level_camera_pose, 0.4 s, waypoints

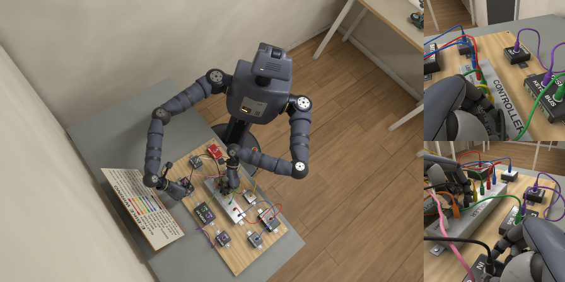R 46 1375 405, 44 81 39, 73 -7 -68, 10, tips 15 29 124, 15 65 125, 7 44 72, -10 40 62, -21 39 58. L 222 1381 396, -46 83 -32, -57 0 82, 10, tips 15 -29 125, 15 -65 125, 7 -43 74, -10 -40 67, -22 -39 60. Base. Camera 1448, 11 89 44, 99 -12 0
R511844351544581539573493432010t500500500i500500500m500500500r500500500l500500500 L556845349454583468443500582010t500500500i500500500m500500500r500500500l500500500 B500500500

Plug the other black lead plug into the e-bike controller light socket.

R510839350545581539573492432010t501500501i500500501m500500502r500500503l500500501 L557840350455583468443501582013t499503501l500501499
